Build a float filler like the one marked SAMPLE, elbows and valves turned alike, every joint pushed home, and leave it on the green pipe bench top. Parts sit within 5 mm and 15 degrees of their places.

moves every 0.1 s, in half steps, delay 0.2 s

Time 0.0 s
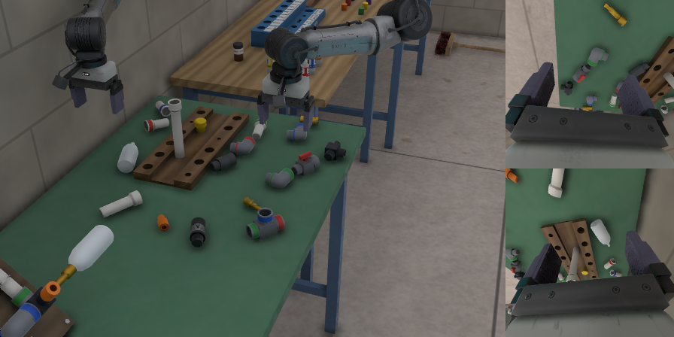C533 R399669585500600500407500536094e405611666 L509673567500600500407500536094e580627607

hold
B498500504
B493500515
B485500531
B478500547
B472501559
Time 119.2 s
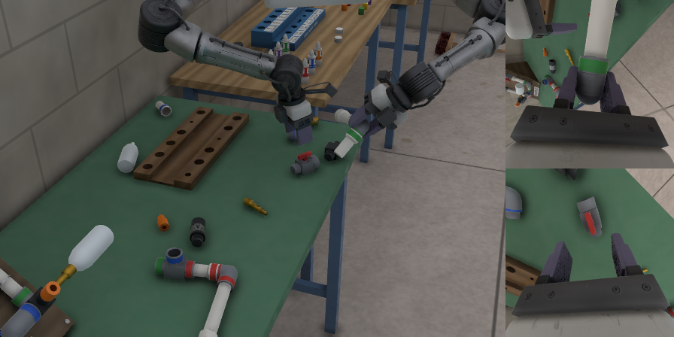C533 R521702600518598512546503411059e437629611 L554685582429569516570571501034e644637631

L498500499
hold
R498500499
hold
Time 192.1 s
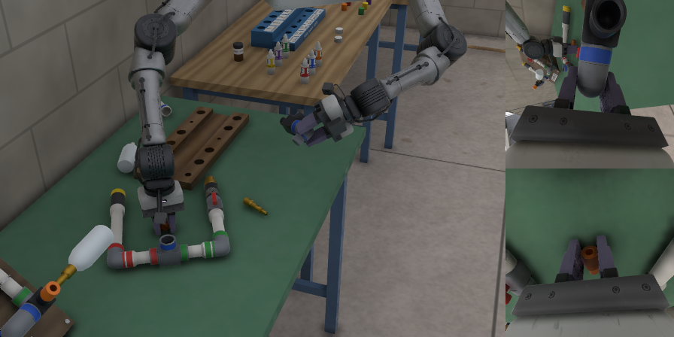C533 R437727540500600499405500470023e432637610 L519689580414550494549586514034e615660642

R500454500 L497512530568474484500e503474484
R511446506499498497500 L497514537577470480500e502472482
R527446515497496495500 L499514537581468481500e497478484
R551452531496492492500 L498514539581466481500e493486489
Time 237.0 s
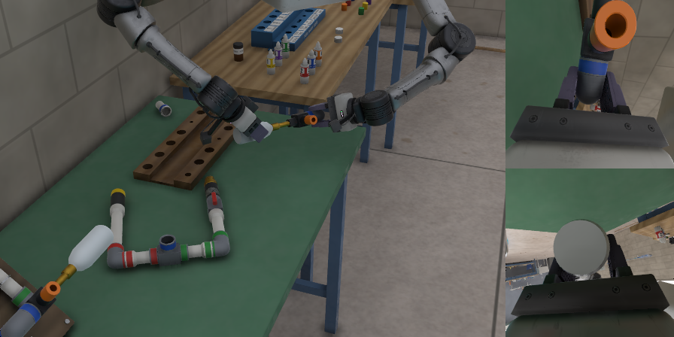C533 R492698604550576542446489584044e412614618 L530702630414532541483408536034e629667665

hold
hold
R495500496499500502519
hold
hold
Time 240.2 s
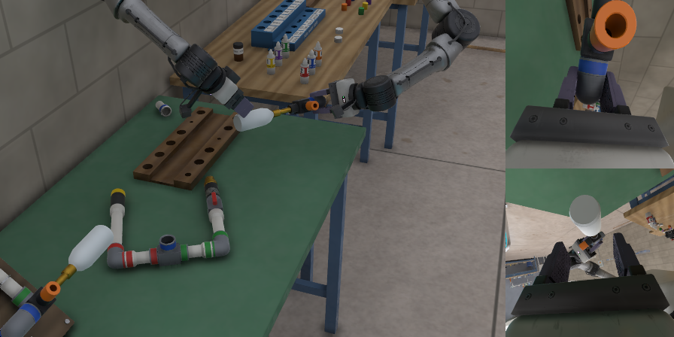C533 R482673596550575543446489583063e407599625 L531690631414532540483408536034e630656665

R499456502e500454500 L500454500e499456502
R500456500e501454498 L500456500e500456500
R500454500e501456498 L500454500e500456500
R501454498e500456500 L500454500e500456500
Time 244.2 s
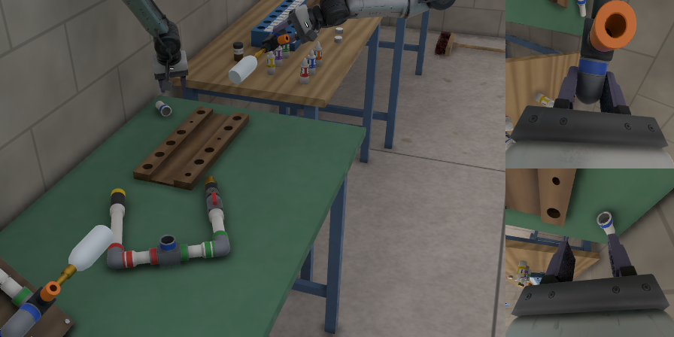C533 R429698674496594533402503479050e408582628 L509670693411545504456411512034e628645715

R451538581492476500500 L530514357499494497500
R466526556494484500500 L531514355501494498500
R483512526496492501500 L530512352501494498500
L528512356501494498500
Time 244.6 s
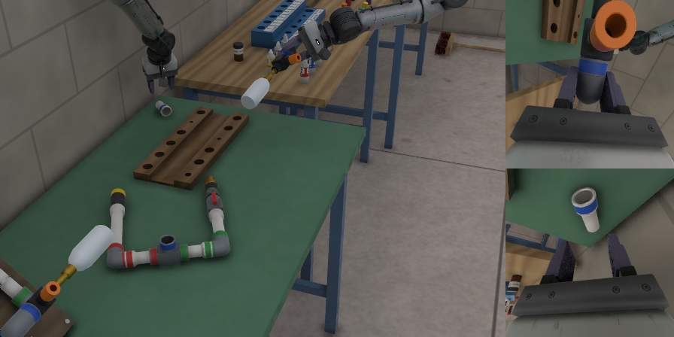C533 R417708694490596526408501460050e409596637 L514673664412547499453412508034e631638694

L530510357
L532510357501496498500
L530510358499494497500
R500500500 L527510366
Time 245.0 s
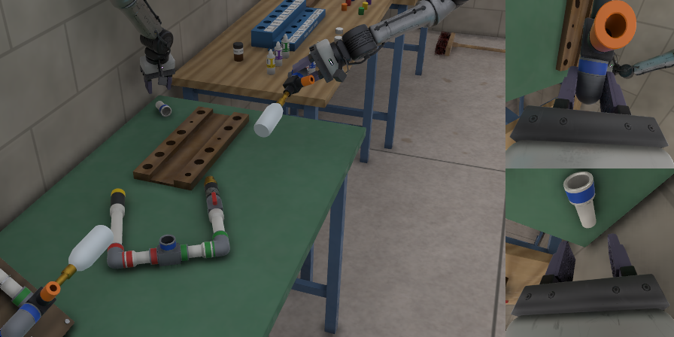C533 R415709697489597523410500457050e409598640 L521676634412548497452413506034e628631677

L523508394500496500500
L517504426
L508502463
hold
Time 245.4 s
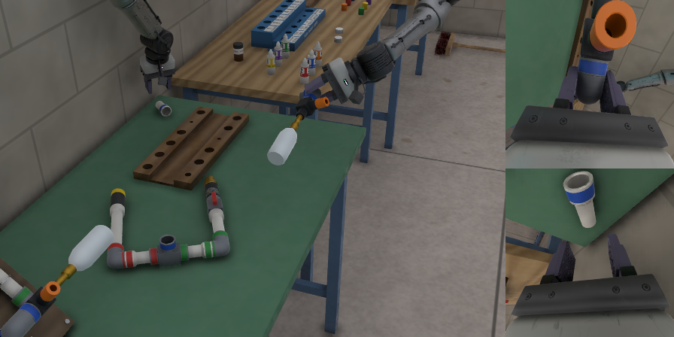C533 R415709697489597523410500457050e409598640 L527677607413549495451413504034e618629669

L500500500
hold
R500502500
R497518501
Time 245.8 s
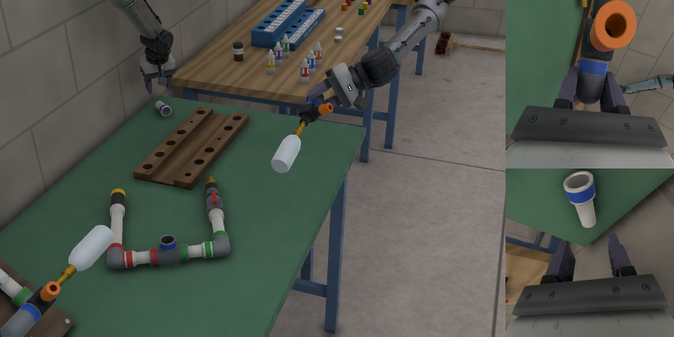C533 R415709697489597523410500457050e409598640 L528678603413549494451413504034e615628667

R497534503
R498548506500498500500 L500500500498500499500
R498552506
R499548504
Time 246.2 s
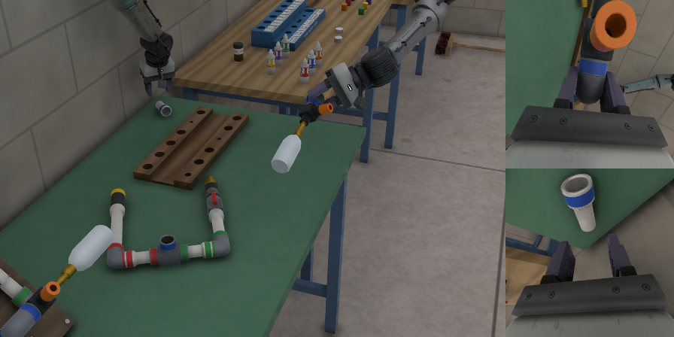C533 R415713697489597523410500457050e410601641 L528678603413549494451413504034e615628667

R499538504
R497528503
R497522501500500500460
R500514500500500500460
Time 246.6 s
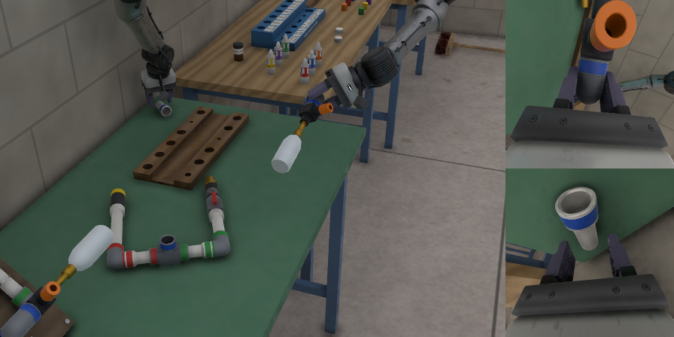C533 R415722699489597523410500456050e413609644 L528678603413549494450413504034e615628667

R500508500500500500460
R500502500500500500460
R500500500500500500465
hold
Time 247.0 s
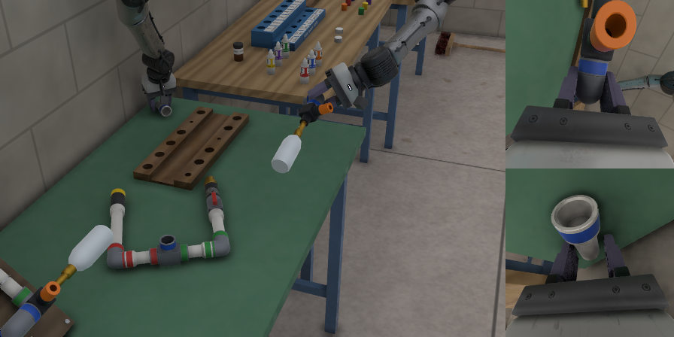C533 R414726699489597523410500456036e415611646 L528678603413549494450413504034e615628667

hold
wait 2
R498488499
R500474500e494484486
R501456498
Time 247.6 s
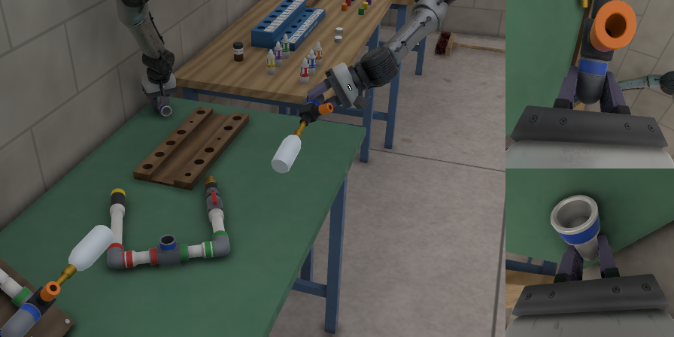C533 R414726699489597523410500456025e415611646 L528678603413549494450413504034e615628667

R507448492
R524446478496496501500
R547454456492492500500
R578466432488488498500
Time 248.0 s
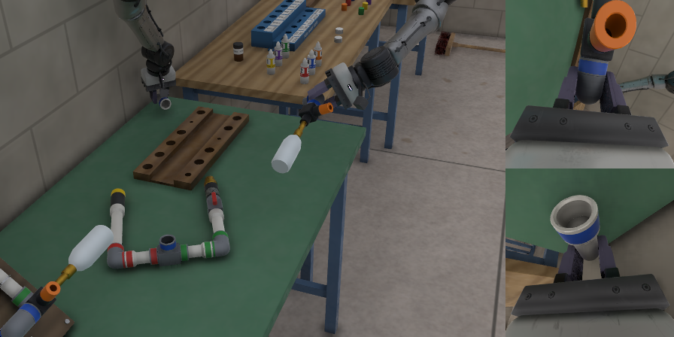C533 R415718698489597523410500456025e412606642 L528678603413549494450413504034e615628667

R597476413484484497500
R608480404482482498500e518494457
R610480404482482498500e524500457
R608478404484482499500e525502460
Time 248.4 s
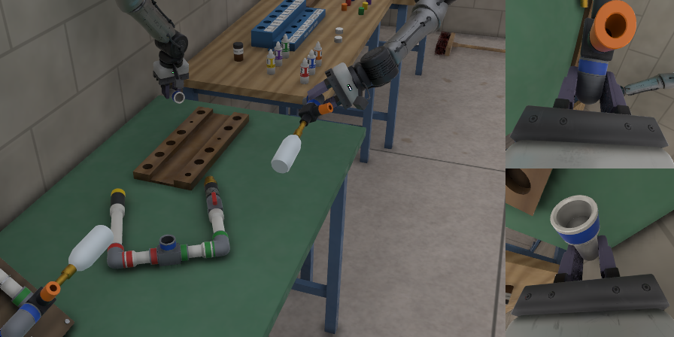C533 R429710686488598515414497449025e412599635 L528678603413549494450413504034e615628667

R608478404484482499500e526506464
R608480404482484498500e530512463
R608480404482484497500e537514463
R608478404482482497500e542516461
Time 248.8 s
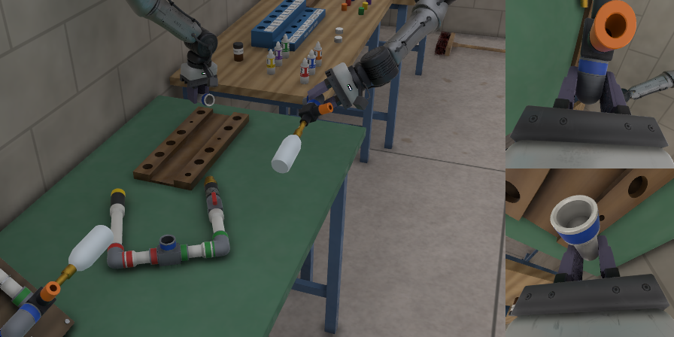C533 R451705666488599501421491439025e417600627 L528678603413549494450413504034e615628667

R610476403482482498500e547518458
R609478406482482498500e553520458
R610478404484482499500e557518457
R605478405484484499500e560516456
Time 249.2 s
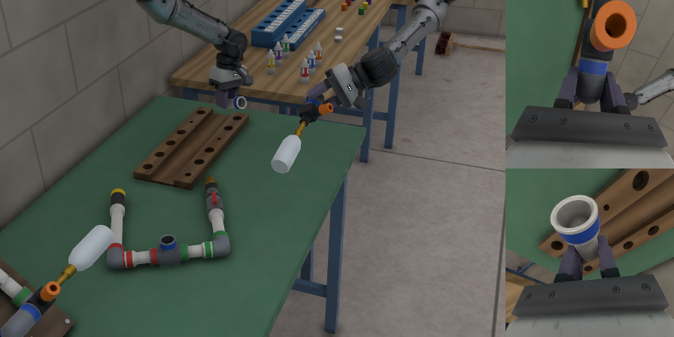C533 R473701647490599487429484432025e425603619 L528678603413549494450413504034e615628667

R604476409484484499500e562514457
R594476422486488498500e558508462
R578474439490492497500e549504469
R552478462494496498500
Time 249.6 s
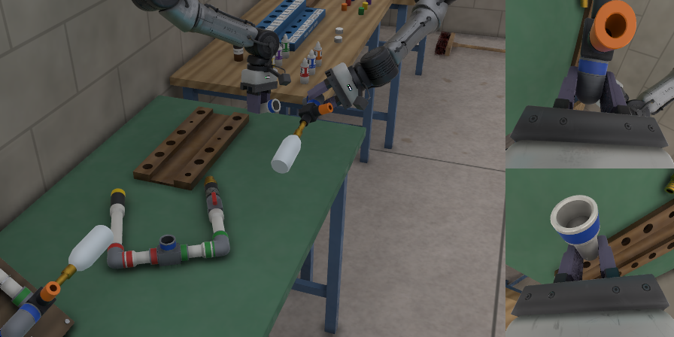C533 R495696627493597475437476426025e437606610 L528678603413549494450413504034e615628667

R531484480498498499500
R513492492
hold
hold
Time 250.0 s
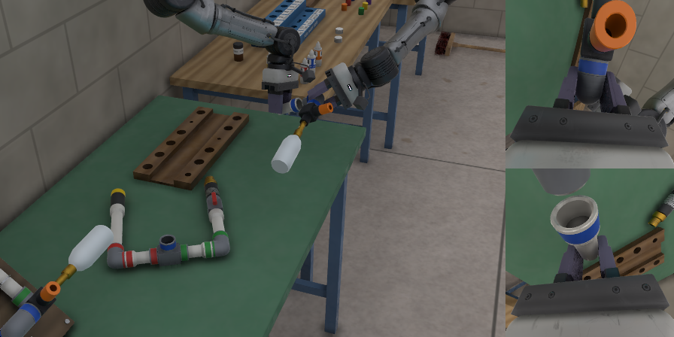C533 R508692619495595470440473425025e445607605 L528678603413549494450413504034e615628667

hold
hold
R501498496
R505496491
R512492487
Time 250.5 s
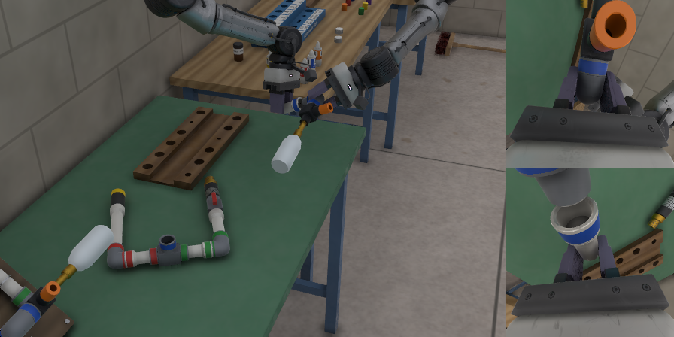C533 R508692618495595470440473424025e445606605 L528678603413549494450413504034e615628667

R517490486
R518488489
R518488489
R518488489 L494502505
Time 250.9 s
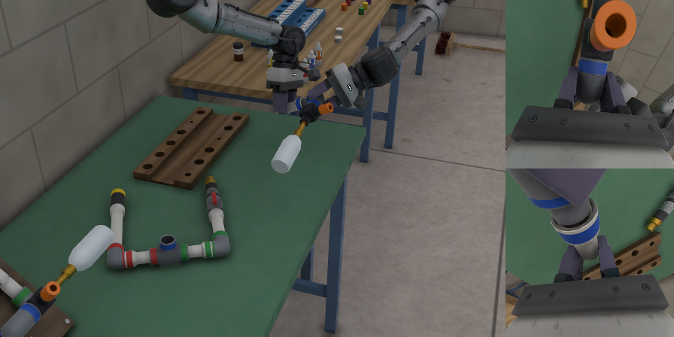C533 R511690616495595470440473425025e446606604 L528678603413549494450413504034e615628667

R515492492 L490506505
R511494493 L487506507
R516490490 L482508511
R521486488 L477510514
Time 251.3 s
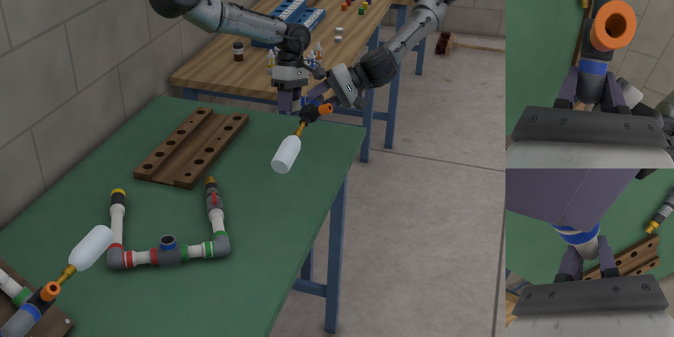C533 R513688614494595471440473425025e448606603 L527678603413549493451413504034e615629667

R525484487 L474514517
R526484485
L471512518
hold
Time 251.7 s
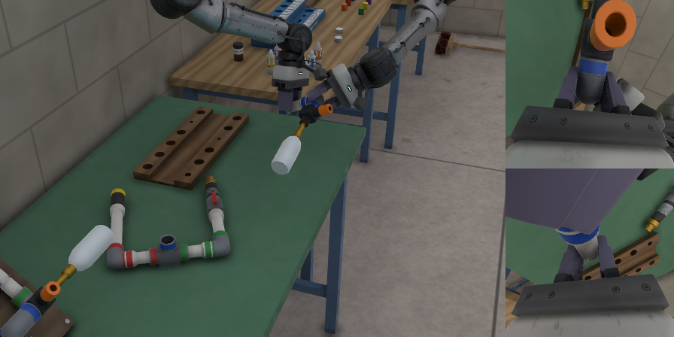C533 R513688614492596472440473425025e449606603 L527679603413549492450413504034e615629667

hold
R518490489 L479506514
R511494493 L486502510e495498494
R501498498495498494500 L494498506
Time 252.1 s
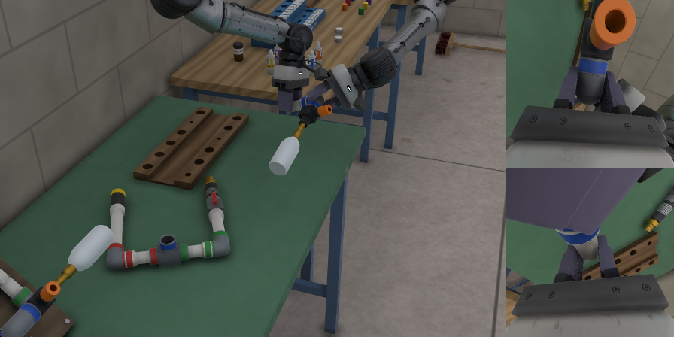C533 R513688614492596472440473424025e449606602 L527679602413549492450413504034e615629667

R496502501 L499496502
R496502501 L502496501
R496502501
R496502501
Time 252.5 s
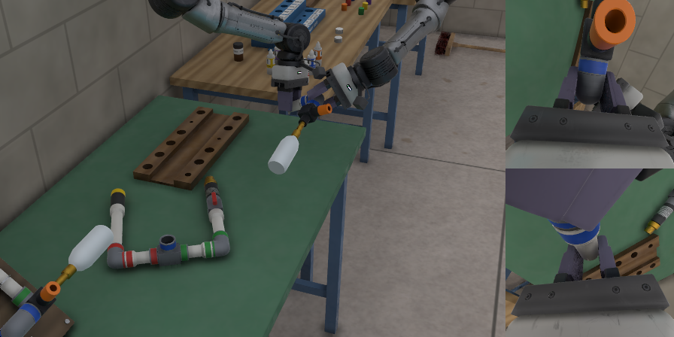C533 R513688614496595470440473424025e448606603 L527678603413549493450413504034e615628666

hold
hold
R493504502
R486508506e496496501
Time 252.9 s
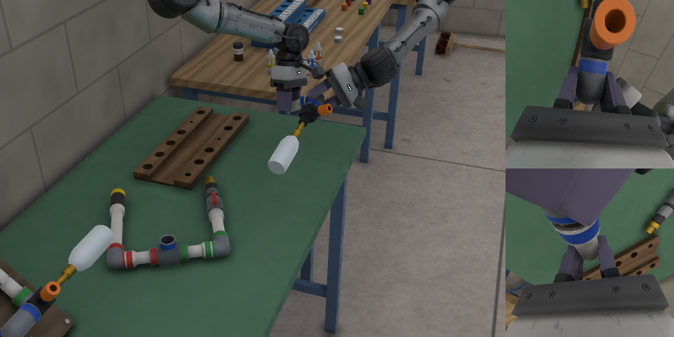C533 R513689615496595470440473424025e447606603 L528678603413549493450413504034e615628666

R482510509
R483510507
R484510510
R484510510
